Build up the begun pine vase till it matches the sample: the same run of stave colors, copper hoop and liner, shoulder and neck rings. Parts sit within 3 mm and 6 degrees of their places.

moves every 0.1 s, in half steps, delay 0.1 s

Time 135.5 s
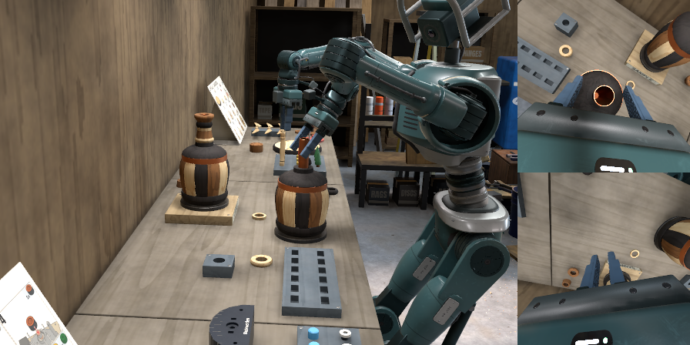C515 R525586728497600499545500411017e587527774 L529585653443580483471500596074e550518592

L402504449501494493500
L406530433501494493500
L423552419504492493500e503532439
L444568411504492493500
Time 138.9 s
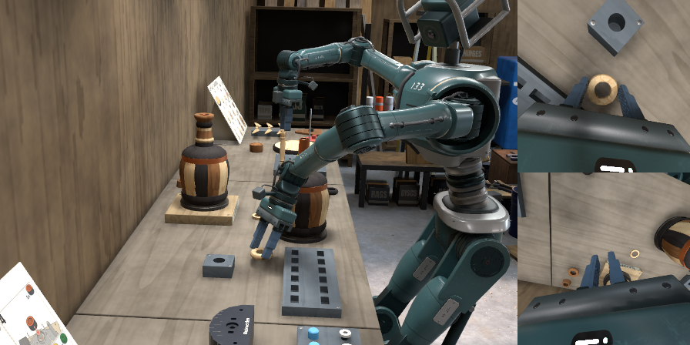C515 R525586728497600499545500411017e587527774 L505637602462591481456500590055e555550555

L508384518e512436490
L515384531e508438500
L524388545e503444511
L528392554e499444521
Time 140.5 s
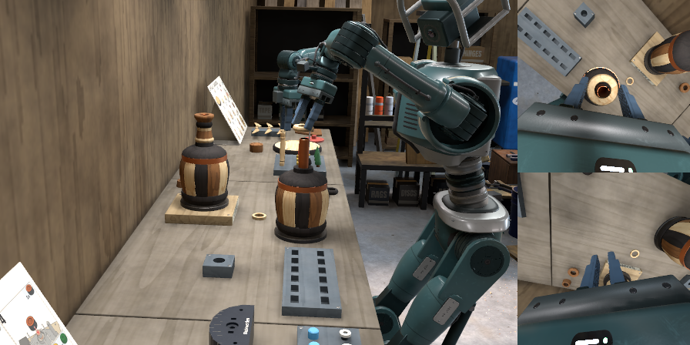C515 R525586728497600499545500411017e587527774 L533568652462590480455501589055e555510587

L500522503
L500512500
L500504500
hold
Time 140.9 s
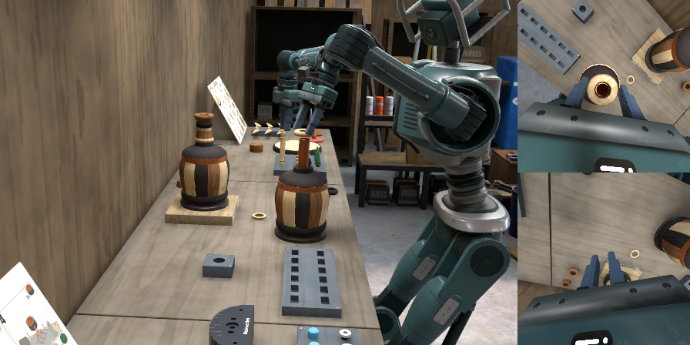C515 R525586728497600499545500411017e587527774 L533572653462591481455500589055e553511589

hold
L501508501
L501516501
L500522503
L500524503
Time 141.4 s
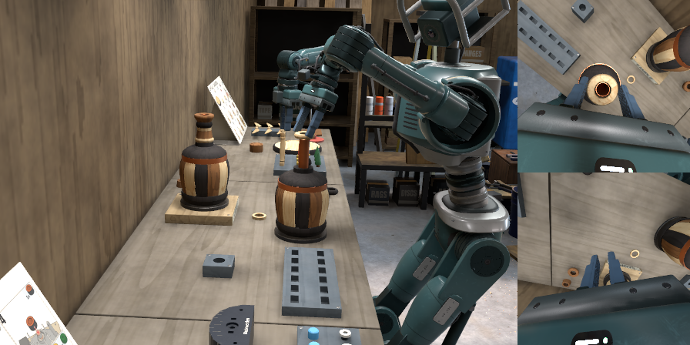C515 R525586728497600499545500411017e587527774 L533574653462591481455500589055e553512589

L501538501
L501556499
L500570500e486526509
L500574500e486528512
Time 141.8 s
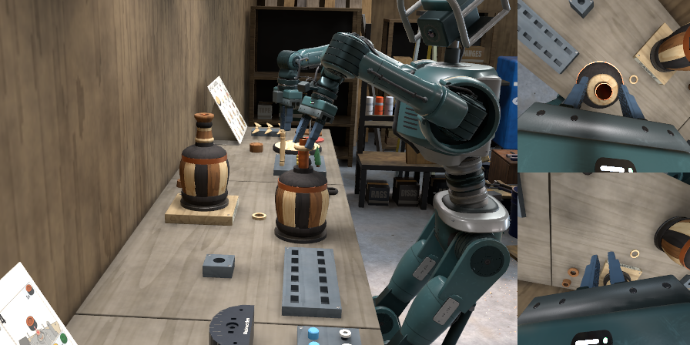C515 R525586728497600499545500411017e587527774 L533583653462591481455500589055e551516591

L500560500
L501542499
L501520501
L500506500
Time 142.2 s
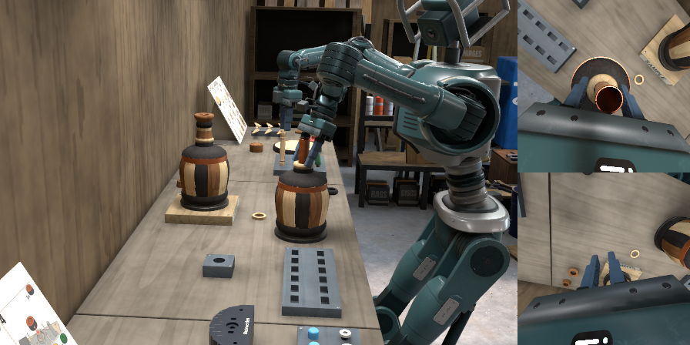C515 R525586728497600499545500411017e587527774 L533594653462590481455500589055e548521593

hold
hold
L500500500
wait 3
L500500500500500500516
hold
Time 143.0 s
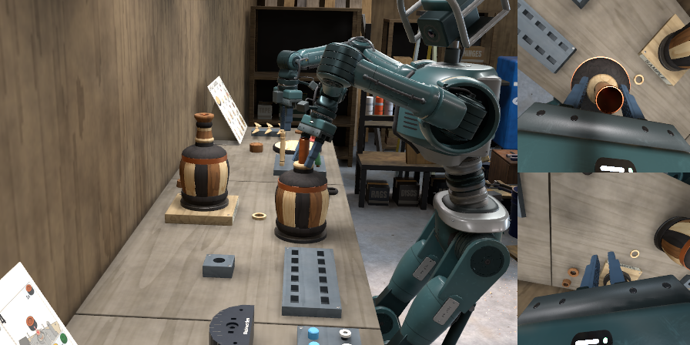C515 R525586728497600499545500411017e587527774 L533594653462590481455500589055e548521593

hold
hold
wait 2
L500492500
L500472500
